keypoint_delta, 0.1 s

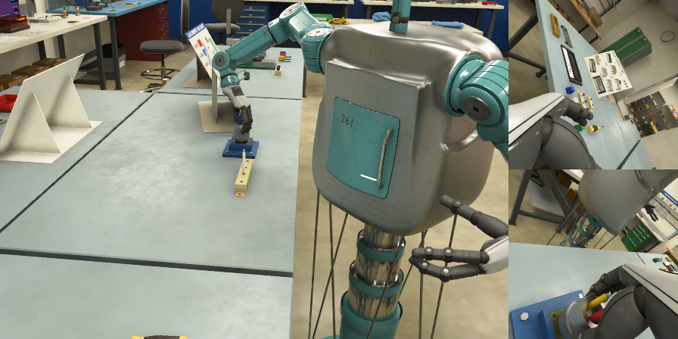R -31 534 1541, 1 100 0, 44 0 -90, 39, tips 15 20 124, 24 74 125, 7 74 125. L 279 370 625, -82 -5 57, 54 -38 75, 96, tips 15 12 123, 21 -106 124, 4 -106 125. Base. Camera 619, 1 41 91, 100 -2 0

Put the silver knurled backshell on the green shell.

R501500499517500493479500512t501519496i499490498m500490497 L500500500 B500500500
